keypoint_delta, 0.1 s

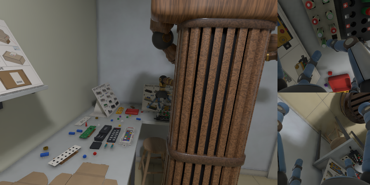R 751 266 1224, 0 100 0, -100 0 9, 195, tips 0 -110 179, 109 0 179, 0 109 179, -109 0 179. L 242 474 1418, 0 100 0, 35 0 -94, 25, tips 0 23 179, 146 0 158, 0 -22 179, -146 0 158. Base. Camera 553, 1 23 97, 100 -4 0

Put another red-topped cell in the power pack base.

R500500500r500500500 L499511499503499497499499505t500500500i500500500m500500500r501500500 B500500500
